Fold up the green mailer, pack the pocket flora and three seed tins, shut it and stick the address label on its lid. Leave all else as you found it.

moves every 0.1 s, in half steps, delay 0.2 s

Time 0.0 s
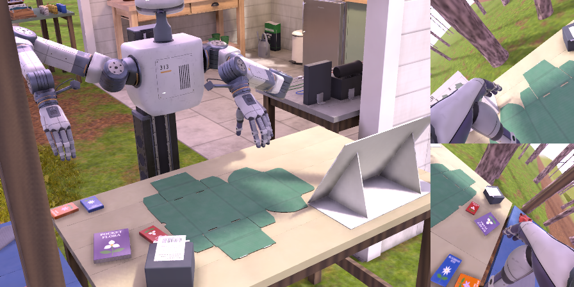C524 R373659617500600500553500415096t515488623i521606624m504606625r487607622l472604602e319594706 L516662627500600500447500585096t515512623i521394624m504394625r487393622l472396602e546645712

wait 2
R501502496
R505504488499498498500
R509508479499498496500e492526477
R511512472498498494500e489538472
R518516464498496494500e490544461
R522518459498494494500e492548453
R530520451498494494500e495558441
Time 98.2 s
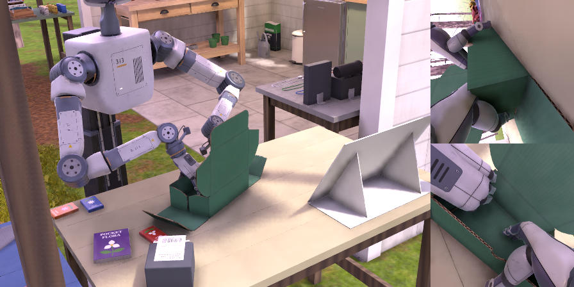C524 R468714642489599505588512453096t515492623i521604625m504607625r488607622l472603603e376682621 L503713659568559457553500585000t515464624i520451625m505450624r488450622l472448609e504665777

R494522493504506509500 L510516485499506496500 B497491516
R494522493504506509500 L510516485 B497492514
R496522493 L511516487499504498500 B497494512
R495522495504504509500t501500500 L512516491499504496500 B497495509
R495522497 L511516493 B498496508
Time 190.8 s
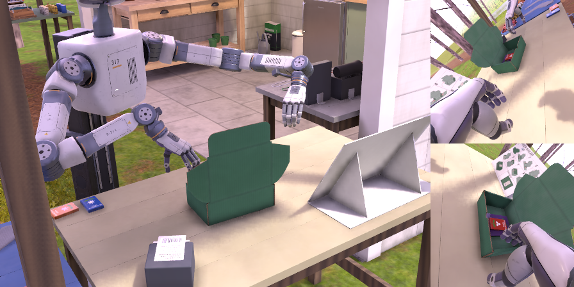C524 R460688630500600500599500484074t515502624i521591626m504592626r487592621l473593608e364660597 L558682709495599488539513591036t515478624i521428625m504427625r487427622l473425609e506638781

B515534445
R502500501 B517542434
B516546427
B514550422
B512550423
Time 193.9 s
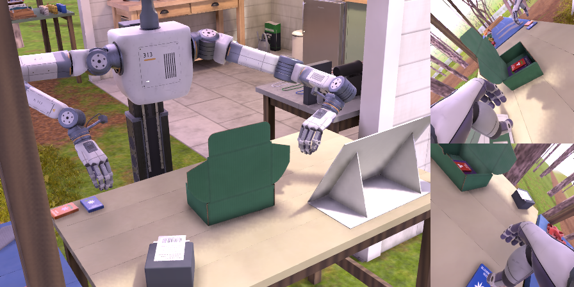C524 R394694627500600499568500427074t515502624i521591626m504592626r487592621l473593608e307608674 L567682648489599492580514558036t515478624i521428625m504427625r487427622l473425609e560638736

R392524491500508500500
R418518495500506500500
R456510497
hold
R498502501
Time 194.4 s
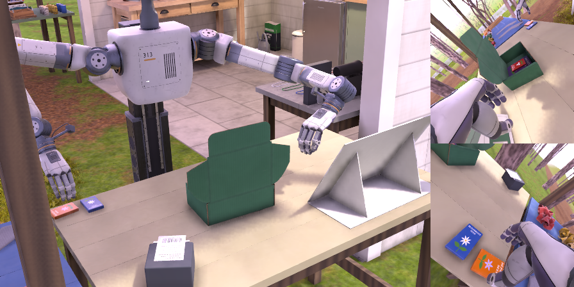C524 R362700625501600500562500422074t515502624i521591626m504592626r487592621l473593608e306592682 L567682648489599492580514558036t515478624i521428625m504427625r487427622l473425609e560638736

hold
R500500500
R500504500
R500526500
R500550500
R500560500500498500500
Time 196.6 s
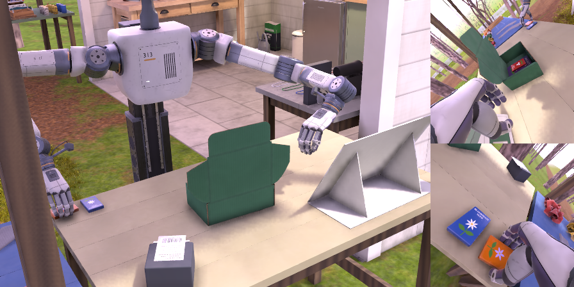C524 R360717625500600500563500422057t515511624i521584626m504582626r488581621l473582610e304608680 L567682648489599492580514558036t515478624i521428625m504427625r487427622l473425609e560638736

Ri500495500m500499500r500501500
Rt500504500i500499500m500499500r500500501l500496500
Rt500513499i500497499m500498499r500499500
Rt501521498i500493499m500495499
Rt501522497i500490499m500494499r500497499
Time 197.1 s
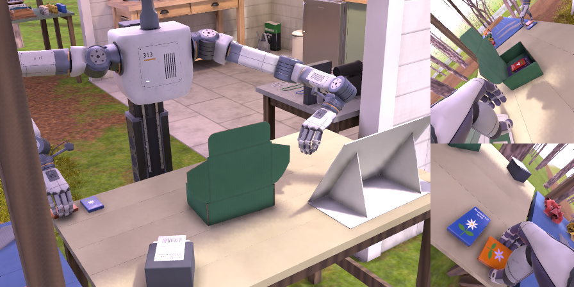C524 R360717625500600500563500422053t515510624i521578626m504578626r487578622l473577609e304608680 L567682648489599492580514558036t515478624i521428625m504427625r487427622l473425609e560638736

Ri500488498m500492498l500498500
Rt501521496
hold
hold
hold
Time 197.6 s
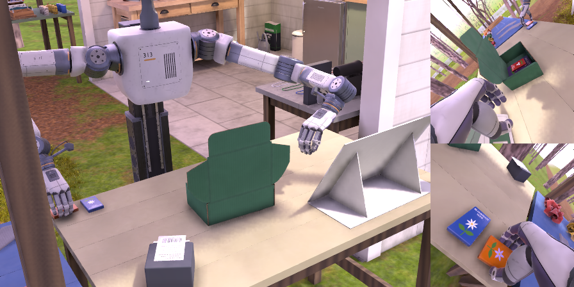C524 R360717625500600500563500422050t516514625i521578625m503578625r487578621l473574610e304608680 L567682648489599492580514558036t515478624i521428625m504427625r487427622l473425609e560638736

hold
R500468500
R506438498500498500500
R534428495500490500500
R568442492500482500500
R596462487500474500500e527488452
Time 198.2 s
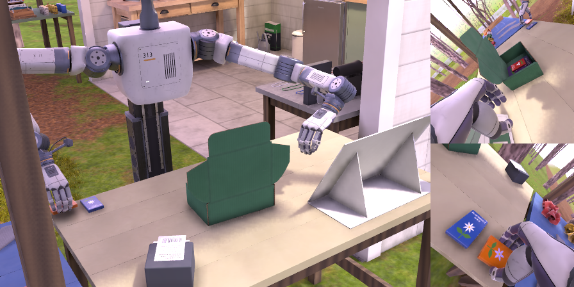C524 R360713624500600500563500422050t516514624i521578625m503578625r487578621l473574610e304602681 L567682648489599492580514558036t515478624i521428625m504427625r487427622l473425609e560638736

R609478482500470500500e518530452
R611486483500468500500e505572464
R608484484499470498500
R597484485499472498500
R592484486499474498500t499521497e512694507
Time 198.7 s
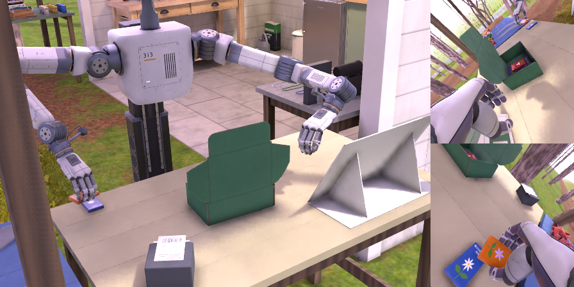C524 R383701621499600500578501438050t516514624i521578625m503578625r487578621l473574610e309604671 L567682648489599492580514558036t515478624i521428625m504427625r487427622l473425609e560638736

R592484486499474498500
R603484483498472501500
R614486485500470500500
R618484484498468501500
R616484484498468501500
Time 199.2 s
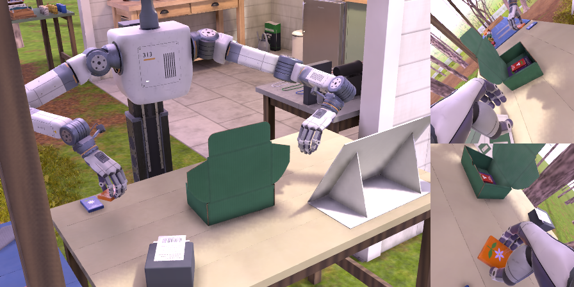C524 R405698618500600500590500456050t515513624i521578625m503578625r487578621l473574610e315646669 L567682648489599492580514558036t515478624i521428625m504427625r487427622l473425609e560638736

R614484487500468500500
R614484487499468498500
R615486490499468498500
R615488499500468500500
R614490507500468500500
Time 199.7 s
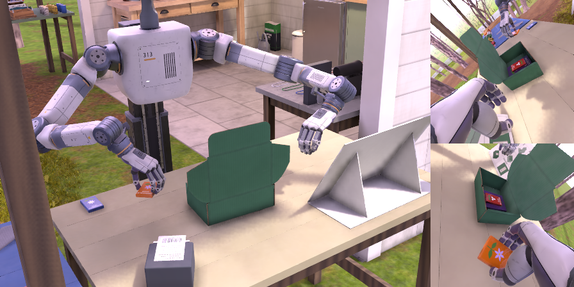C524 R437694614500600500599500486050t515513624i521578625m503578625r487578621l473574610e344663653 L567682648489599492580514558036t515478624i521428625m504427625r487427622l473425609e560638736

R612494518498468501500
R613496528498468499500
R611498535499468498500
R609500538500468500500
R609500538500468500500
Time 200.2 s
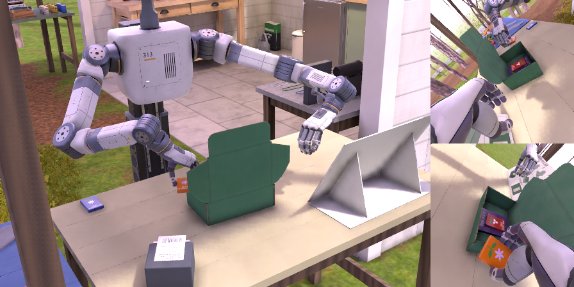C524 R464692615499600500599501512050t515513624i521578625m503578625r487578621l473574610e373665644 L567682648489599492580514558036t515478624i521428625m504427625r487427622l473425609e560638736

R609504536499470498500
R595516531499474498500
R565542520500482500500
R535560507500490500500
R513564501
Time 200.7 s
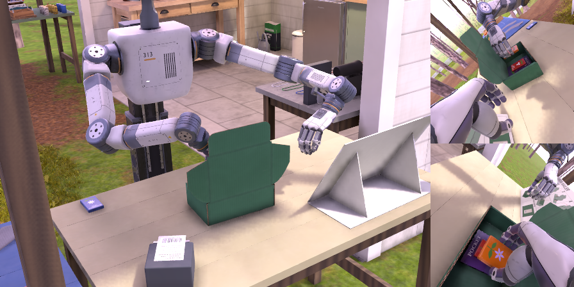C524 R492692624500600500592500539050t515513624i521578625m503578625r487578621l473574610e400661643 L567682648489599492580514558036t515478624i521428625m504427625r487427622l473425609e560638736

R501554498
R499544498
R500534500
R500518500t501522496i499489499m501493499
hold
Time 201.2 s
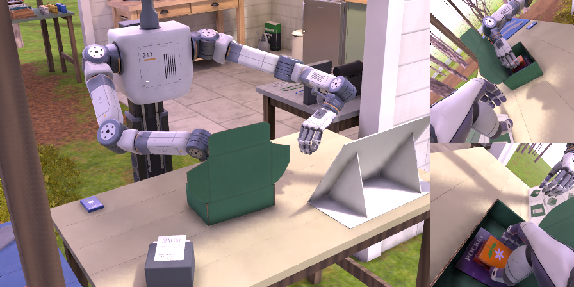C524 R499707626500600501589500545050t515513624i521578625m503578625r487578621l473574610e406664647 L567682648489599492580514558036t515478624i521428625m504427625r487427622l473425609e560638736

hold
R500502500t501519497i500490499
R500504500t500509499i500495499m500497499r500499500
Rt500499500i500501500m500501500r500501500
Rt500497500i500503500m500503500r500503500l500503500
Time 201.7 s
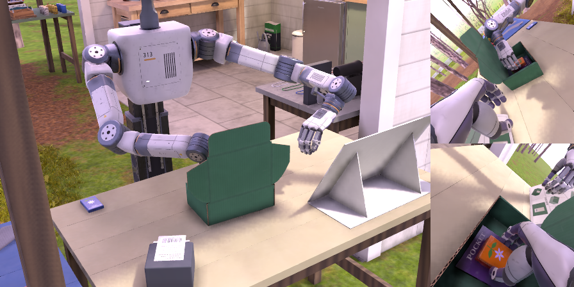C524 R499709626500600500589500545050t516514624i521578625m504578626r487578621l473574610e406665648 L567682648489599492580514558036t515478624i521428625m504427625r487427622l473425609e560638736

Rt500496500i500505500m500505500r500505500l500505500
R500496500t499489500i500513500m500513500r500513500l500517499
R500466500i500510500m500511500
R496434501t499494500m500507500
R478414504t500499500m500501500l500504499
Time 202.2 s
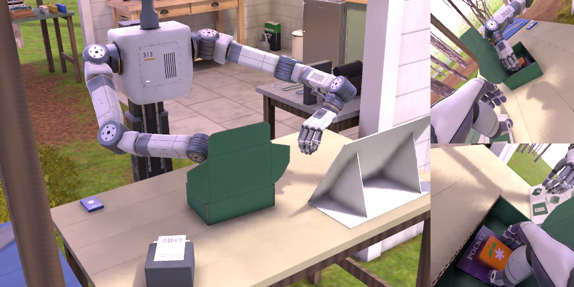C524 R499710626500600500589500545063t516507625i521585626m504585626r487585622l472582610e406665648 L567682648489599492580514558036t515478624i521428625m504427625r487427622l473425609e560638736

R452416506500498500500
R421442506500496500500t500501500
R398474506e403510486
R384498508502496501500
R384502508502496501500
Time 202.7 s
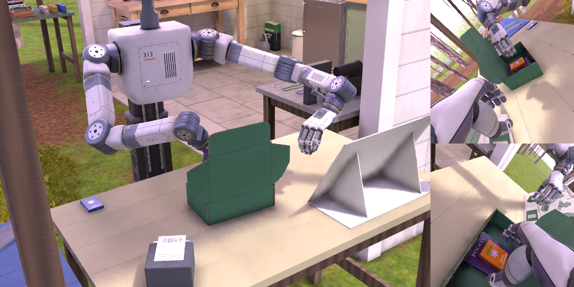C524 R487691627500600499589500547075t515502624i521591625m504591626r487592621l472592608e397662643 L567682648489599492580514558036t515478624i521428625m504427625r487427622l473425609e560638736

R386502507502494501500
R384502506
R384502506500496500500
R382504506500496500500
R382506508
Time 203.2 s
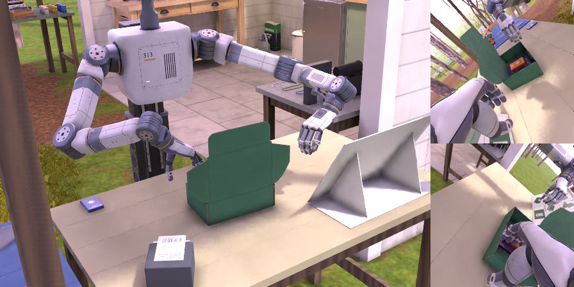C524 R458691629500600500587500549074t515502624i521591625m504591626r487592621l473592608e370665645 L567682648489599492580514558036t515478624i521428625m504427625r487427622l473425609e560638736

R386508507502496501500
R386512505502496501500
R386516505
R386518505501498502500
R386518505
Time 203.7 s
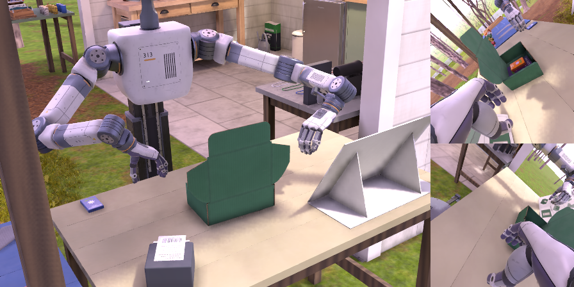C524 R432693631500600500585500552074t515502624i521591625m504591626r487592621l473592608e343662653 L567682648489599492580514558036t515478624i521428625m504427625r487427622l473425609e560638736

R388518507500498500500
R386518507
R386518507500498500500
R389518504501498502500
R404516505
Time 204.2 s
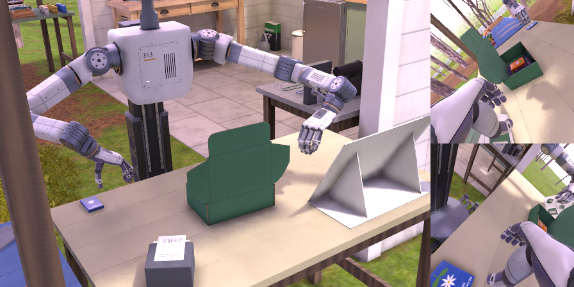C524 R399698633501600500585500553074t515502624i521591625m504591626r487592621l473592608e319648666 L567682648489599492580514558036t515478624i521428625m504427625r487427622l473425609e560638736

R424512503501498502500
R457508503
hold
hold
hold
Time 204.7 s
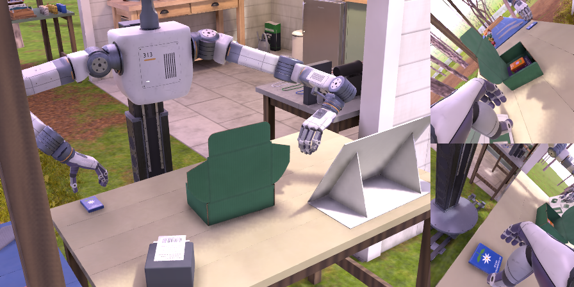C524 R381701634500600499584500555074t515502624i521591625m504591626r487592621l473592608e308627672 L567682648489599492580514558036t515478624i521428625m504427625r487427622l473425609e560638736

R500526500
R501552502e506538500
R501564502
R500554500
R500544500
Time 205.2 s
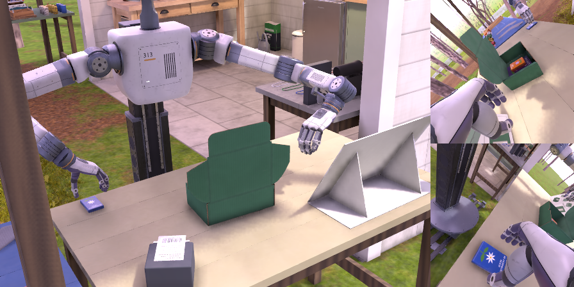C524 R381706634500600500584500555074t515502624i521591625m504591626r487592621l473592608e309631672 L567682648489599492580514558036t515478624i521428625m504427625r487427622l473425609e560638736

R501534502
R500520500
R500508500
hold
hold
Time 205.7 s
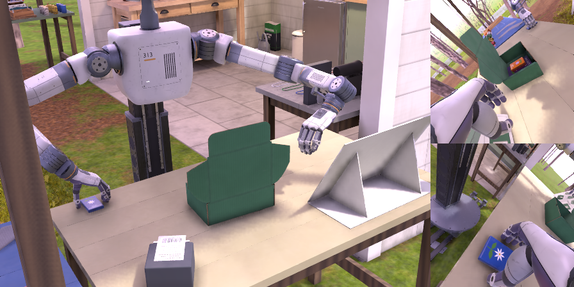C524 R381716634500600500584500555074t515502624i521591625m504591626r487592621l473592608e311639672 L567682648489599492580514558036t515478624i521428625m504427625r487427622l473425609e560638736

Rt500505500i500495500m500495500r500495500l500495501
hold
Ri500495500m500495500r500495500l500496500
Rt500504500i500495500m500495500r500495500l499500499
Rt500504500i500495500m500495500r500495500l499502499
Rt500504500i500495500m500495500r500495500l499503498
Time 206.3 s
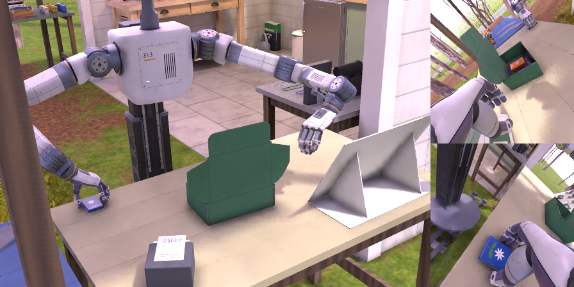C524 R381716634500600500584501555064t515507624i521586625m504586626r487587621l473583611e311639672 L567682648489599492580514558036t515478624i521428625m504427625r487427622l473425609e560638736

Rt500504500i500495500m500495500r500495500l499503498
Rt500504500i500495500m500494500r500495500l499504498
Rt500504500i500495500m500494500r500495500l499508498
Rt500501500i500499500m500499500r500494500
Rt500509499i500497499m500499499r500496500
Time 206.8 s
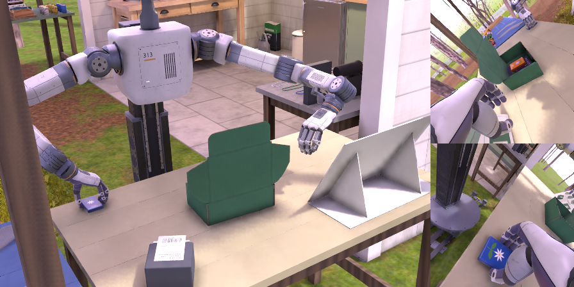C524 R381716634500600500584501555053t515511625i521579625m504578626r487579621l473583611e311639672 L567682648489599492580514558036t515478624i521428625m504427625r487427622l473425609e560638736

Rt501518498i500494499m500497499r500499500
Rt501523497i500491499m500495499r500498500
Rt500521497m500495499
Rt500521496i500488498m500493498
Rr501496499l500499500
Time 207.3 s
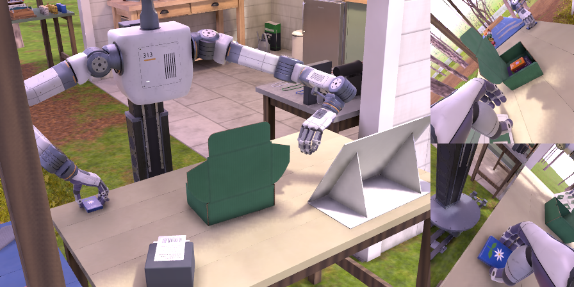C524 R381716634500600500584501555050t516513624i521578625m504578626r487577622l472590609e311639672 L567682648489599492580514558036t515478624i521428625m504427625r487427622l473425609e560638736

hold
Rt499521497
Ri500489499r500497500l500498500
hold
hold
R500470500
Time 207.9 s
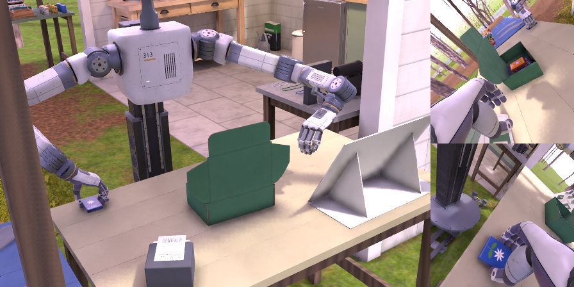C524 R381716634500600500584501555050t516513624i521578625m504578625r487577622l472588609e311639672 L567682648489599492580514558036t515478624i521428625m504427625r487427622l473425609e560638736

R506440498l500499500
R529430490
R558440483
R582458474502502499500l500499500
R597472468
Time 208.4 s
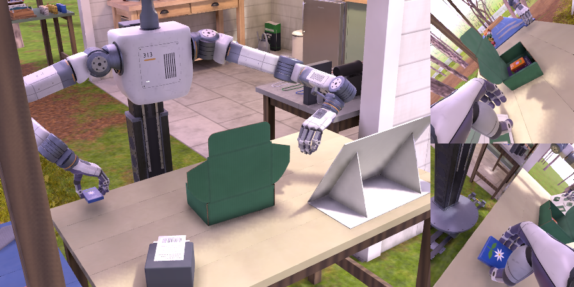C524 R384706633500600499584501555050t516513624i521578625m504578625r487577622l472586609e310635671 L567682648489599492580514558036t515478624i521428625m504427625r487427622l473425609e560638736

R605482468500504500500
R605482468
R605482468
R605482468499502498500l500499500
R607482468499504498500
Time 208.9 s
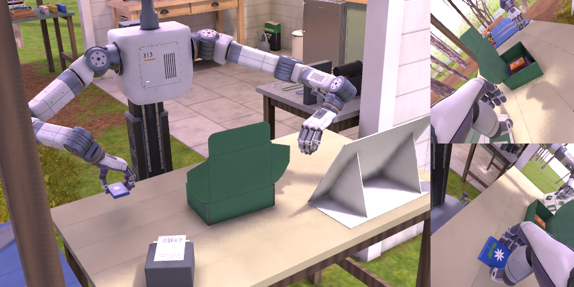C524 R409699625500600500585500553050t515513624i521578625m504578625r487577622l472585609e326654661 L567682648489599492580514558036t515478624i521428625m504427625r487427622l473425609e560638736

R605482468500504500500
R603482469
R604482471500502500500
R605484476498504499500
R608486486498504499500
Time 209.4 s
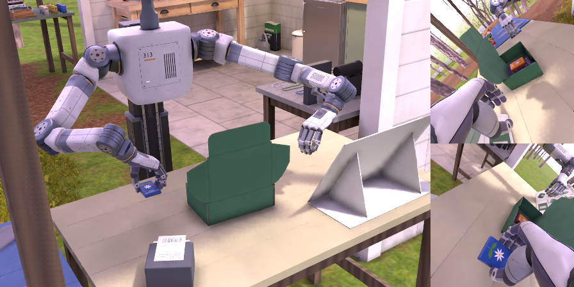C524 R433695617500600501586500551050t515513624i521578625m504578625r487577622l472584609e351662649 L567682648489599492580514558036t515478624i521428625m504427625r487427622l473425609e560638736

R609488498
R608492511500502500500
R609496523500504500500
R607498530
R604498535498504499500e577494501
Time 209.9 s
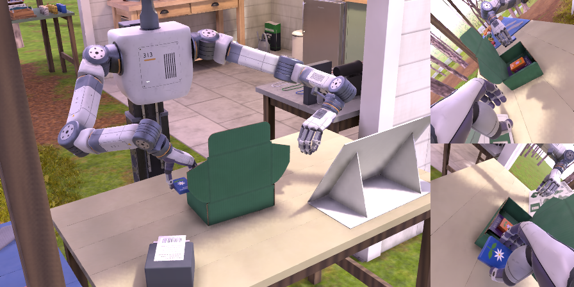C524 R464692615499600501587500549050t515513624i521578625m504578625r487577622l472584609e375662642 L567682648489599492580514558036t515478624i521428625m504427625r487427622l473425609e560638736

R605500537t498522496m501494499r501496499l500499500e577492502
R603500537499502498500
R596508535500502500500
R575528524
R544552511
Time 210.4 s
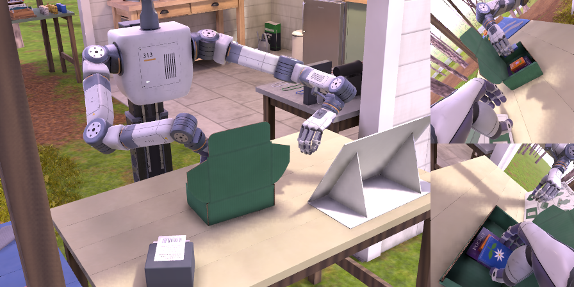C524 R488692623500600500589500547050t514513624i521578625m504578625r488578622l472583609e397661642 L567682648489599492580514558036t515478624i521428625m504427625r487427622l473425609e560639736

R516558500499502498500t501521497r500497499l500499500
R504552499
R499542498
R500534500
R500520500
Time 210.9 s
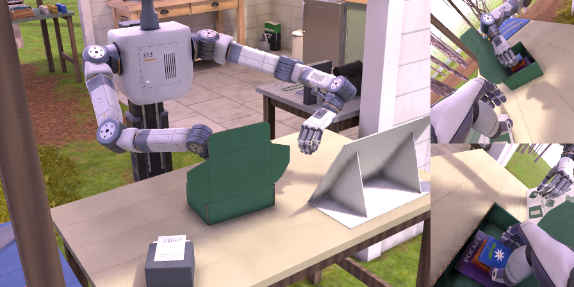C524 R499702626500600500589500545050t514513624i521578625m504578626r488578621l472582609e406663646 L567682648489599492580514558036t515478624i521428625m504427625r487427622l473425609e560639736

hold
hold
hold
Rt501516498i500492499m500495499r500498500l500499500 Lt500496500i500504500m500504500r500504500l500504500
Rt500506500i500497500m500498500r500499500 Lt501493499i500504499m501502499
Rt500499500i500501500m500501500r500501500l500501500 Lt500497500i500503500m500504500
